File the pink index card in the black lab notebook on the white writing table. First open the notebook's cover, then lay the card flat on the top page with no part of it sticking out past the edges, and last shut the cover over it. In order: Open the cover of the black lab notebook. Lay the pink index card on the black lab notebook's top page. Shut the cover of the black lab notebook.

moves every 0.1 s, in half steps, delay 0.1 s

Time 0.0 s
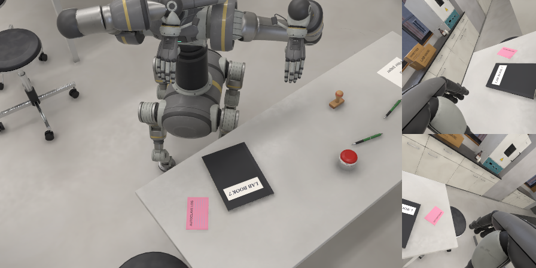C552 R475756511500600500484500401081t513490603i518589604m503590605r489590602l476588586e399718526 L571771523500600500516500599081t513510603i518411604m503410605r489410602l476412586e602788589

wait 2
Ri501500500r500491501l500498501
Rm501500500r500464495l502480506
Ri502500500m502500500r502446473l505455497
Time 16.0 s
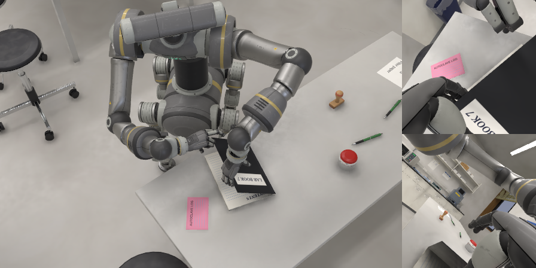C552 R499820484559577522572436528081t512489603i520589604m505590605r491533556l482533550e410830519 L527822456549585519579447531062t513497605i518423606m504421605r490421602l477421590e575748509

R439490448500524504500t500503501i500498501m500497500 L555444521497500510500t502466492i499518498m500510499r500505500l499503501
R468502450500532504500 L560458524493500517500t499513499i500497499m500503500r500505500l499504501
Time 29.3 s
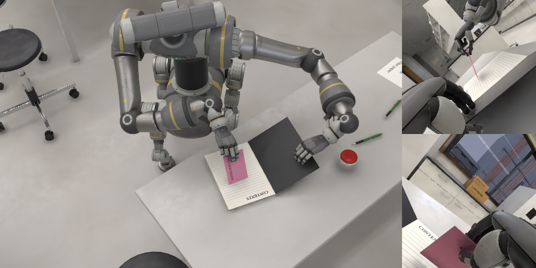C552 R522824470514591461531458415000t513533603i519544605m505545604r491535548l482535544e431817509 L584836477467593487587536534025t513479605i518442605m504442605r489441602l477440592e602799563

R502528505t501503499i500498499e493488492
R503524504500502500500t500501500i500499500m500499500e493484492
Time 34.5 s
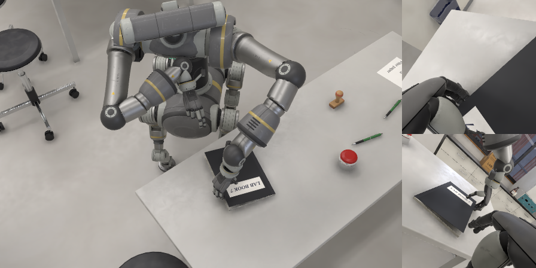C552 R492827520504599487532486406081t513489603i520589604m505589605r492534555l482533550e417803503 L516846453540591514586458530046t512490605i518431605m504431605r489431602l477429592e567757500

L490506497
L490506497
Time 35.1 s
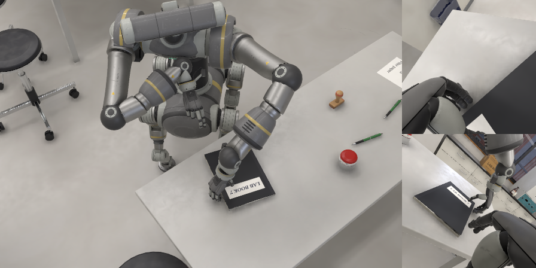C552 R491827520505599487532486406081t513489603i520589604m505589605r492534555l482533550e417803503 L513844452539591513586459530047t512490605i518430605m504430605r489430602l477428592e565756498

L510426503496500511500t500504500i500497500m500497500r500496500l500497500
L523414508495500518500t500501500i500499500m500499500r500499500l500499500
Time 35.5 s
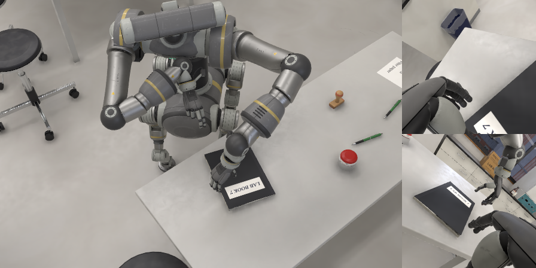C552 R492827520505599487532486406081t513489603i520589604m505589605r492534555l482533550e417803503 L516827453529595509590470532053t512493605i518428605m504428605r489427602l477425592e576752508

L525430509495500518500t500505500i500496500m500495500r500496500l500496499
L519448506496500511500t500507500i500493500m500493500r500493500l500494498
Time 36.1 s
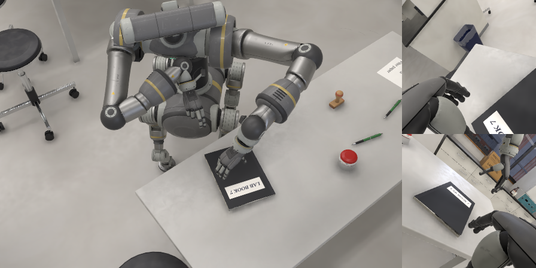C552 R492827520505599487532486406081t513489603i520589604m505589605r492534555l482533550e417803503 L520815455519598506592480533080t512507604i518414605m504415606r489414602l477417588e583752516

L500500500
hold
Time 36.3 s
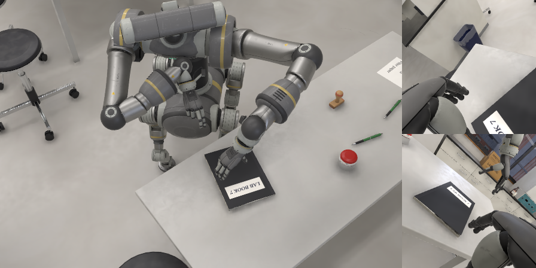C552 R492827520505599487532486406081t513489603i520589604m505589605r492534555l482533550e417803503 L520815455519598506592480533081t513510603i518411604m503411606r489410602l477415587e583752516

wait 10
Ll500498499
hold
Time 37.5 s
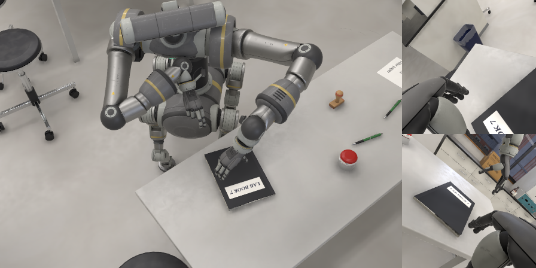C552 R491827520505599487532486406081t513489603i520589604m505589605r492534555l482533550e417803503 L520815455519598507592480533081t513510603i518411604m503410606r489410602l477414587e583752515

done
